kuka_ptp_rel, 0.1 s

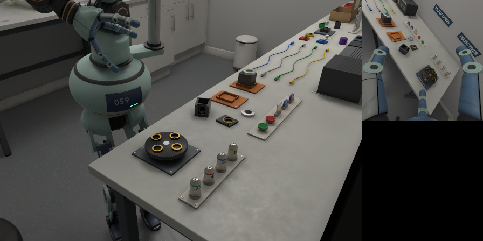R joints 55 -1 141 62 82 -60, 279 -48 268, 50 73 -47, 83 -56 1, 142, tips 0 -82 147, 71 41 147, -71 41 147. Torso joints 282. Base. Camera 1078 -341 529, -73 43 -53, 50 86 0

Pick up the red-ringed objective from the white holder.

PTP_REL {A1 -2.40, A2 -0.23, A3 -0.99, A4 0.59, A5 -2.25, A6 -0.13}
GRIP(129.8)
SET_thumb({thumb_x 0.0, thumb_y 7.0, thumb_z 0.0})
SET_index({index_x -5.0, index_y -3.0, index_z 0.0})
SET_middle({middle_x 5.0, middle_y -3.0, middle_z 0.0})
SET_base({forward 0.4, left 0.0, turn_left 0.00})
